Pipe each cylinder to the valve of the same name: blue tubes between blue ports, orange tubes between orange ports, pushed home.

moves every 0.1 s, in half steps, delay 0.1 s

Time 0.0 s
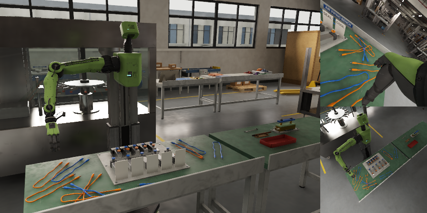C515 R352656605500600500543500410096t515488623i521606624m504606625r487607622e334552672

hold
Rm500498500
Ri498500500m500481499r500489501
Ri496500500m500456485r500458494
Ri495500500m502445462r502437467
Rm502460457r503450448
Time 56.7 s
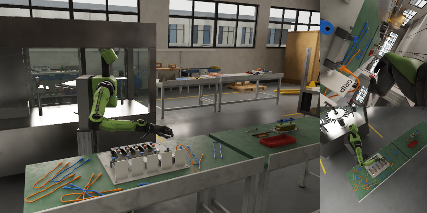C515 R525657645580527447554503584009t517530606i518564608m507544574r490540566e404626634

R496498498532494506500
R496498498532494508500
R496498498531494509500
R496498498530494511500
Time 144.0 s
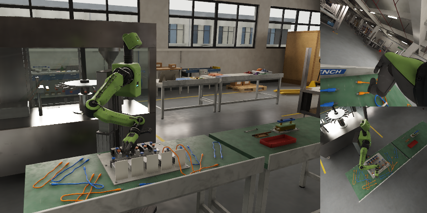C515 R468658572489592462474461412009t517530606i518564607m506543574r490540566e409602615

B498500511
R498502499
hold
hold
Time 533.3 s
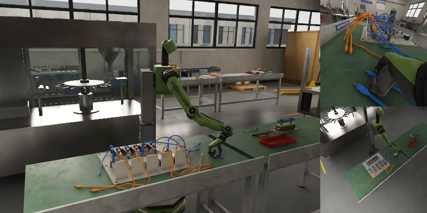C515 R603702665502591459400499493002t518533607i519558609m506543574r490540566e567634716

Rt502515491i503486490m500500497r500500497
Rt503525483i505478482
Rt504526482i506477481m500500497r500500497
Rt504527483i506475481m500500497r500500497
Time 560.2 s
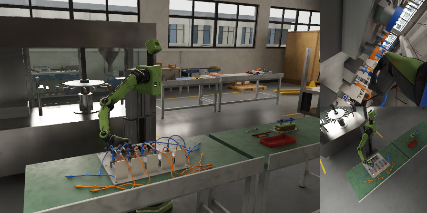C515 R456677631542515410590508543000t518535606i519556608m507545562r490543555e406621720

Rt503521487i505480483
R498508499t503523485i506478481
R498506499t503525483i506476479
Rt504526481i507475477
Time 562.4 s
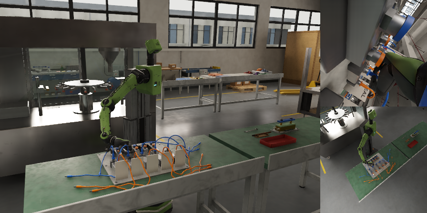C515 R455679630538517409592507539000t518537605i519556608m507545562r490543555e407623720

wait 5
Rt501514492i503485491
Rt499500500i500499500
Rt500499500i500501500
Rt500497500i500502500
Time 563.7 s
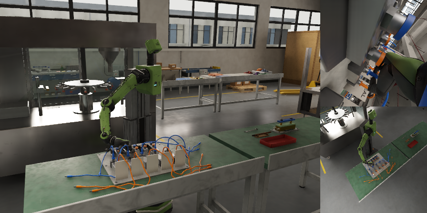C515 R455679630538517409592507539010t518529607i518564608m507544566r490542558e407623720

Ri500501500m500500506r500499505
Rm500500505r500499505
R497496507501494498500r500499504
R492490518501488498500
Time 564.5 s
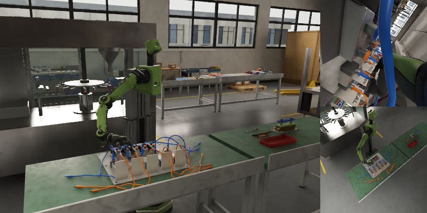C515 R453671637557516419581506558010t517529606i518565608m507543574r490541565e402614718

R491438520497468501500
R495442515496472500500
R498454510496478498500
R499466506498486499500
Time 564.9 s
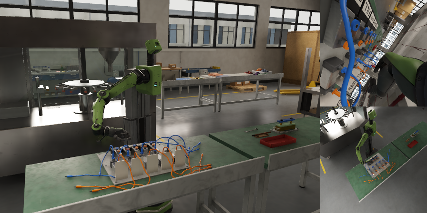C515 R452659641573515433567508574010t517529606i518565608m507543574r490541566e400605713

R498478504498492499500
hold
hold
R502498501500500500500
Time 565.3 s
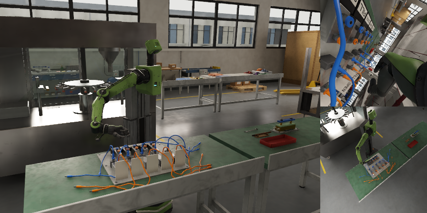C515 R452656642576514436564508577010t517529606i518565608m507543574r490541566e401603712

hold
R503498503504500502500t500501500i500498499
R504496506509498504500t501506498i501494497m500500498r500500499
R507492510517494506500t500502500i500497499m500501500r500499500
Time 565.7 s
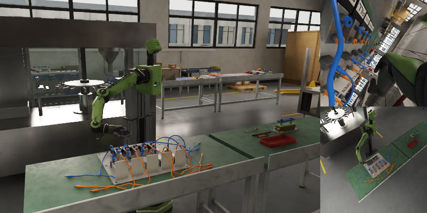C515 R452656642576517437563507577008t517530606i518563607m507543573r490541565e400602711

R510488513525492507500t500500501i499501501r500500501
R509486515528490510500i499503502
R511488516528490510500
R511488516527492512500t500499500
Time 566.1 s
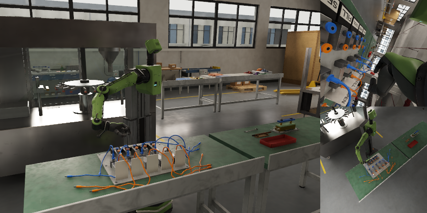C515 R454654645578532446558496581008t517531606i518564608m507544574r490540566e400597709

R511486516527492512500
R511488514527492512500
R510490513523494512500
R509490510517496510500
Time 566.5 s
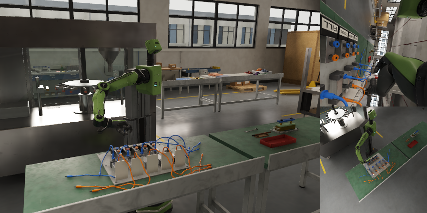C515 R457652649576551460554484582009t517530606i518564608m507544574r490541566e402588704

R505492509514496508500
R504496506509498504500
hold
hold
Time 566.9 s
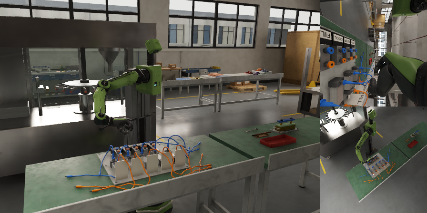C515 R457651651575556464554480582009t517530606i518564608m507544574r490541566e403586703

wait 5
B500500502
B500500506
B500500514
B500500522
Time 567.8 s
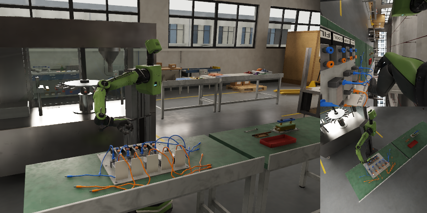C515 R458651650575556465554480582009t517530606i518564608m507544574r490541566e404586703

B500500529
R504500500 B500500535
B500500542
B500500548
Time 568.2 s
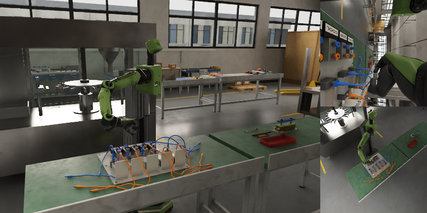C515 R474651649578556472545480587009t517530606i518564608m507544574r490541566e417586695

R502500501 B500500554
B500500559
B500500563
B500500568
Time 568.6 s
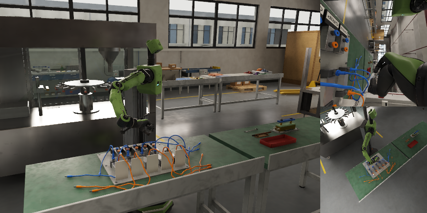C515 R498651651581556484532480593009t517530606i518564608m507544574r490541566e432586688

B500500572
R502498501 B500500575
B500500578
B500500581
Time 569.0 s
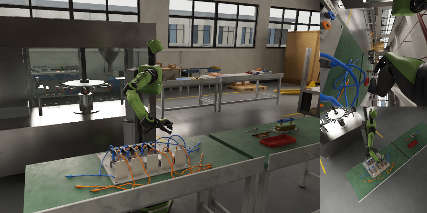C515 R532651660583556502511480597009t517530606i518564608m507544574r490541566e459586682

R501500503 B500500582
B500500583
B500500583
B500500583
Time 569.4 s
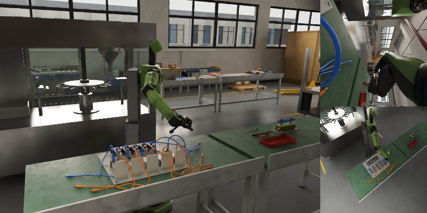C515 R567651679580556523486480597009t517530606i518564608m507544574r490541566e491586682

B500500582
B500500580
B500500578
B500500575
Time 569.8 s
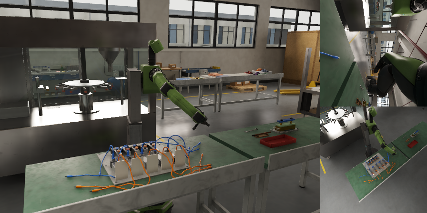C515 R599651710570556544460480589009t517530606i518564608m507544574r490541566e529586693

B500500572
B500500567
B500500562
R498500499 B500500557
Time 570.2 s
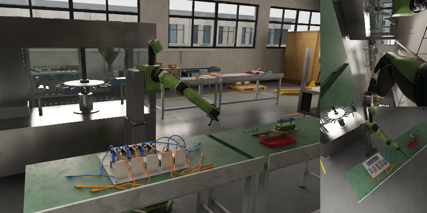C515 R618651739559556558442480579009t517530606i518564608m507544574r490541566e552586707

R499500497 B500500552
B500500546
B500500540
B500500533
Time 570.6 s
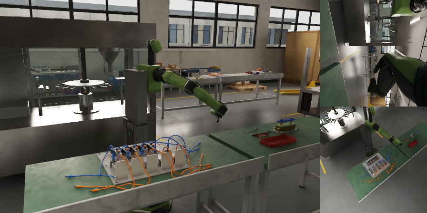C515 R626651759550556566431480570009t517530606i518564608m507544574r490541566e563586716

B500500527
B500500519
R499500497 B500500512
hold
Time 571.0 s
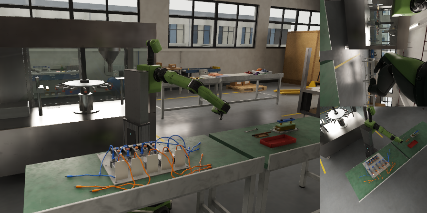C515 R630651773544556570425480563009t517530606i518564608m507544574r490541566e571586725

B496500498
B489500489
B480500480
R494498493 B471501471
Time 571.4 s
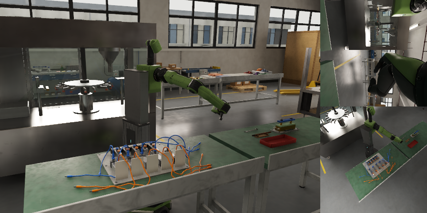C515 R628652768545556569426480565009t517530606i518564608m507544574r490541566e566586719

B463501463
B456502457
B450502451
R498498499 B445503446
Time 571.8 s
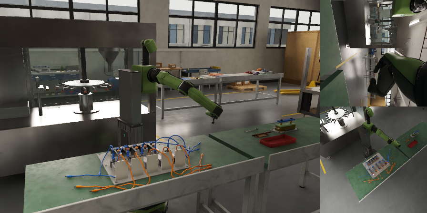C515 R611652744552556564433480572009t517530606i518564608m507544574r490541566e547586703

B440503442
B436504438
B433504435
B431505433
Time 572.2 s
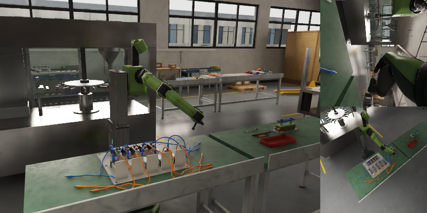C515 R576652705563556554447480582009t517530606i518564608m507544574r490541566e506586676

B431505434
B432504435
B433504438
B436504438
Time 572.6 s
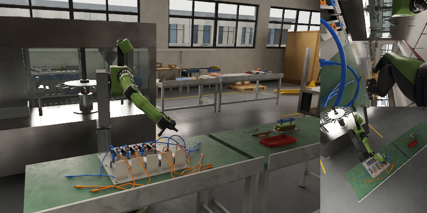C515 R521652665574556538467480592009t517530606i518564608m507544574r490541566e440586652

B440504441
B445503447
B450503453
B457502459
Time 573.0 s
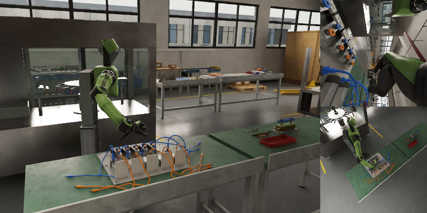C515 R474651643579556525484480597009t517530606i518564608m507544574r490541566e394586645

B464502466
B472502474
B480501482
R507500503 B489501492
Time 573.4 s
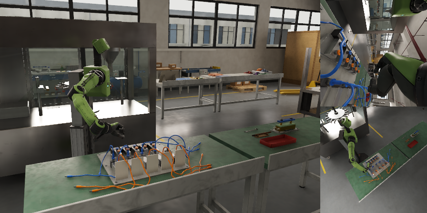C515 R445651635581556516494480598009t517530606i518564608m507544574r490541566e370586645

hold
R508502501
hold
hold
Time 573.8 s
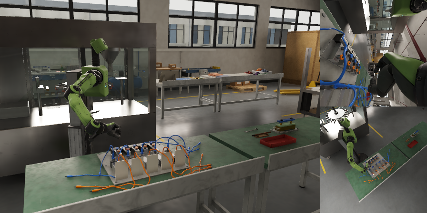C515 R444651635581556516495480598009t517530606i518564608m507544574r490541566e369586645

hold
hold
hold
hold
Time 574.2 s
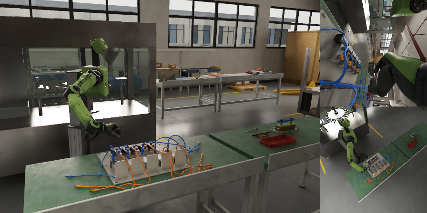C515 R443651635581556516495480598009t517530606i518564608m507544574r490541566e369586645

R498500486502506505500 B500500500
R492502470503514512500
R486502457507520518500
R484502447508524521500
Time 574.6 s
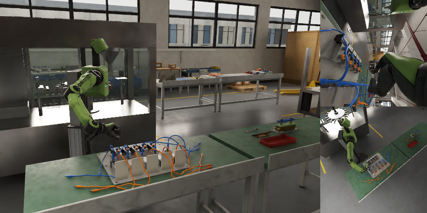C515 R442652630579561511503478597009t517530606i518564608m507544574r490541566e368586645

R484504443508528521500
R483504444508530521500
R481504445508530521500
R481504445507532518500
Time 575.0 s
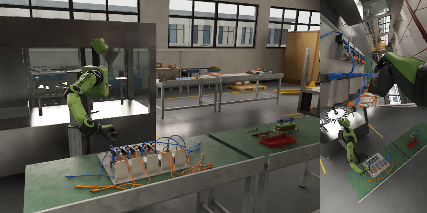C515 R438653617569572500528474592009t517530606i518564608m507544574r490541566e368586645

R481506445508532517500
R479508449506532516500
R478512451506532516500
R477516453506534516500
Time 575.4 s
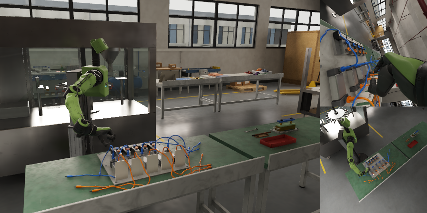C515 R433655605558581489552474581009t517530606i518564608m507544574r490541566e368587645

R474524460506534516500
R473534468506534516500
R470548478506532516500
R470560489505532518500
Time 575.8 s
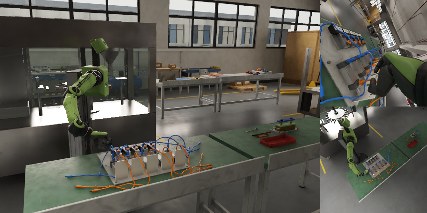C515 R426662597543588481574477563009t517530606i518564608m507544574r490541566e366589646

R470572498503532519500
R472574503501532518500
R478570505499532517500
R484564506495530515500
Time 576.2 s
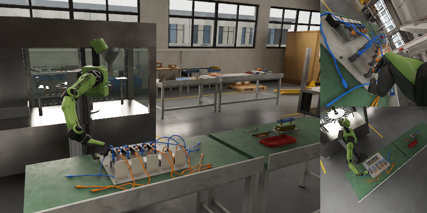C515 R419677596525593475589487543009t517530606i518564608m507544574r490541566e361592647

R490556507493530515500
R493546506492528514500
R496536505491524511500
R496528505490520507500
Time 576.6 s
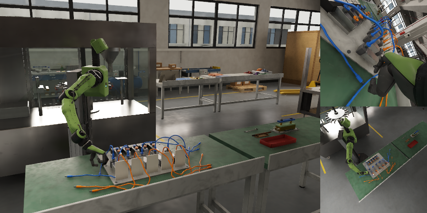C515 R416688597511594467597498525009t517530606i518564608m507544574r490541566e359593648

R498520504494516504500
R498512504497512503500
R499504502497506503500
hold
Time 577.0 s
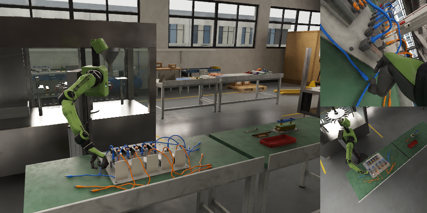C515 R415693598502592462599503511009t517530606i518564608m507544574r490541566e358594648

hold
hold
R498512505498502495500
R495526511497504492500
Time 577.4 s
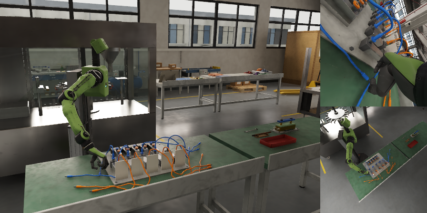C515 R415693598502592461599503511009t517530606i518564608m507544574r490541566e357596649

R493530510494504493500
R497528507494502495500
R498522505494502495500
R499518502495502498500
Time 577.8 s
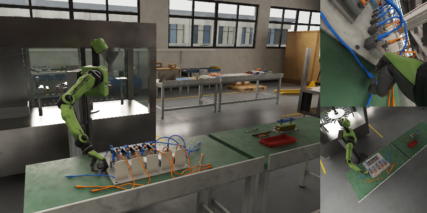C515 R414699600505590457600498509009t517530606i518564608m507544574r490541566e353604653

R499514502496502498500
R502508501496502498500
R500504500
hold
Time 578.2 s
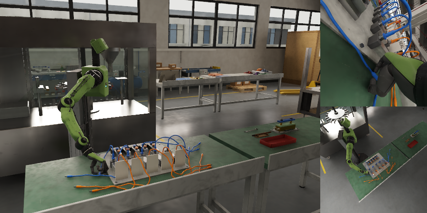C515 R414702600506589455600497507009t517530606i518564608m507544574r490541566e353607654

hold
Rt501505500i501495500
hold
hold
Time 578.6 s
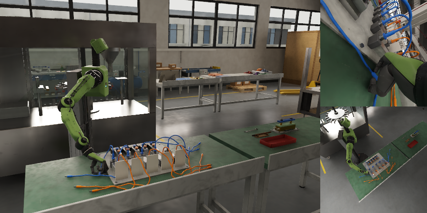C515 R415702600506589454600497507005t518533606i518562608m507544574r490541566e353607654

Rt500502500i500495500
R497502501i500495500
Rt500501500
Rt500503498i501495498r500500499
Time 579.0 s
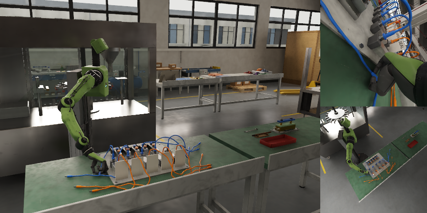C515 R415702600506589454600497507002t518535606i518559608m507544574r490541566e353607654

Rt502514491i503485490m500500498r500500497
Rt504523483i506477482m500500497
Rt504525482i506475480m500500497r500500497
Rt504527481i506474479m500500497r500500497
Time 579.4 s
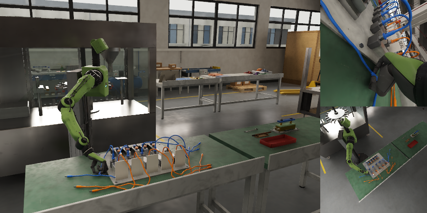C515 R415702600506589454600497507000t518536606i519558607m507544571r490541563e353607654

Rm500500497
Rt504526480m500500497r500500497
Ri507473479m500500497
Rm500500497r500501497
hold
Rm500500497r500501498
